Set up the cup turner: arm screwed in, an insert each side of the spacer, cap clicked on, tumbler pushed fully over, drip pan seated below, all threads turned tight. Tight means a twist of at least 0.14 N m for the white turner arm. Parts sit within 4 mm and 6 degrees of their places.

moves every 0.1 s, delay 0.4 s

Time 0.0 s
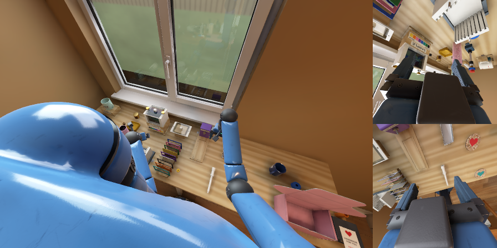C552 R553670348500600500588500452094e555636272 L424687364485584553404501472094e465654262

hold
L501496502499504501500
L503490505498510504500
L509479507497516507500
L518466508497522511500
L524457508498526514500
L527455507498527515500
L527455507498526514500
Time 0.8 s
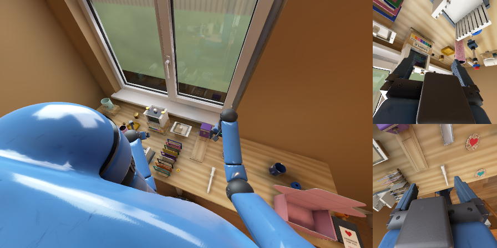C552 R553670348500600500588500452094e555636272 L425684366487584552402496482094e464654263

L526457507498525514500
L521466506499520512500
L515476504500514508500
L508486502500508504500
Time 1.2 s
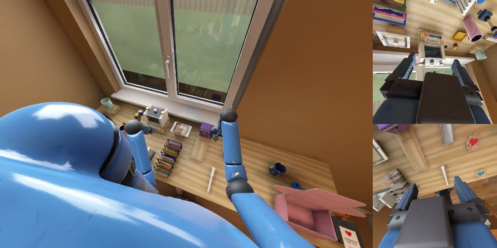C552 R553670348500600500588500452094e555636272 L434668369489584554404478516094e462654269

hold
hold
hold
B498502500
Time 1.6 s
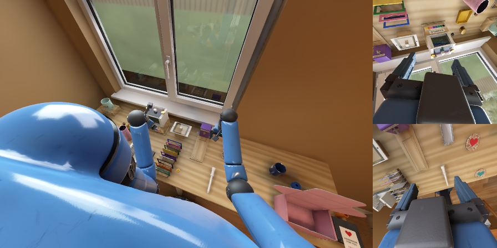C552 R553670348500600500588500452094e554636272 L444652371491583556419461545094e460654277

B494508500
B488515500
B483522500
B479528500
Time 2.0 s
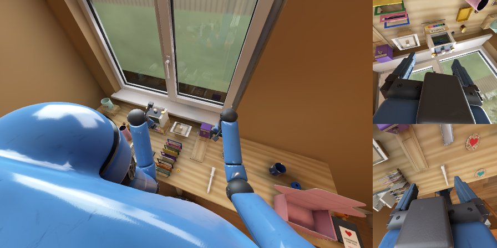C552 R553670348500600500588500452094e555636272 L444651371492583556420461546094e460654278

B476532500
B474533500
B475532499
B478529499
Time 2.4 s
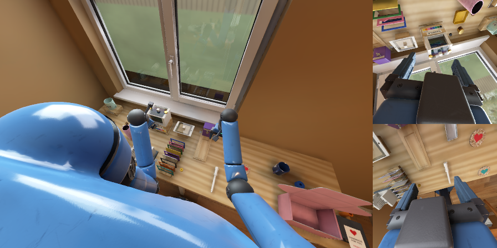C552 R552670348500600500588500452094e555636272 L443651371491583555420461546094e460654278

B481525500
B485519500
B490512500
R502500500 B496505500
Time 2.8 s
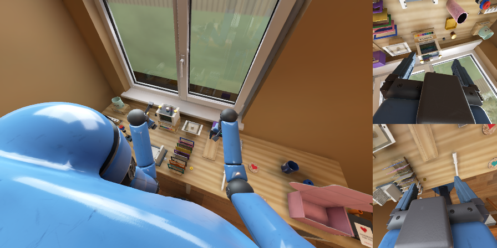C552 R553669348500600500588500452094e558636272 L444652371492583556420462546094e463654279

hold
hold
hold
hold
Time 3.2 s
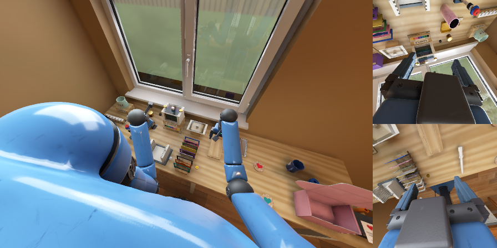C552 R553669348500600500588500452094e556636272 L444652371492583556420462546094e462654278

hold
hold
hold
hold
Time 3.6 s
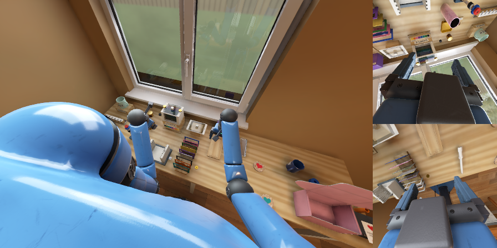C552 R552670348500600500588500452094e554636272 L444651371492583555420461546094e459654278

L502499500
L501500500
R500503500 L500503500
R499508500e500508500 L499508500e500508500
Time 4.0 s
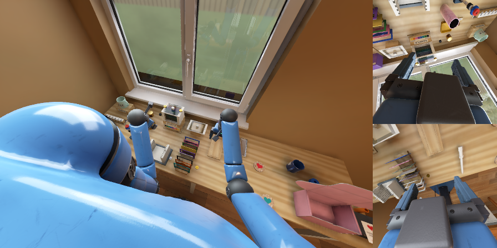C552 R553669348500600500588500452094e555636272 L444651371492583556420461546094e461654278

R499514499e500516500 L499514499e500516502
R500519499e500521500 L500519500e500521501
R500524500e500521499 L500524501e500521498
R501525500e500521499 L501525500e501521496
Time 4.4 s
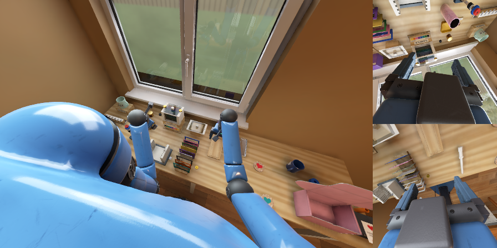C552 R552670348500600500588500452094e554636272 L444652371492583556420461546094e460654278

R500522500e500520500 L501522499e500520498
R500520500e500520500 L500519499e500520500
R500519500e500520500 L499519500e500520500
R500519500e500520500 L499520500e500520500
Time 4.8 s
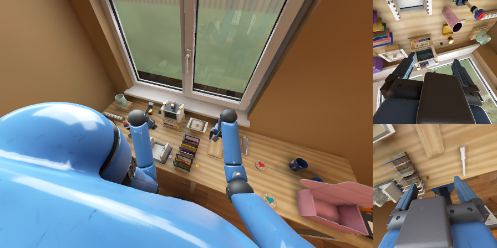C552 R552671348500600500588500452094e555635271 L444653371492583555420461546094e460653277

R500520500e500520500 L500520500e500520500
R500518500e500520500 L500518500e500520501
R500519500e500520500 L500519500e500520500
R500519500e500520500 L500519500e500520500
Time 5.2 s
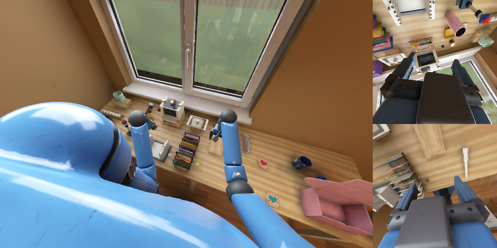C552 R553671348500600500588500452094e555635272 L444653371492583556420461546094e460653277

R500519499e500520500 L500519499e500520500
R500519499e500520500 L500519499e500520500
R500519500e500520500 L500519500e500520501
R500517500e500520501 L500517500e500520502
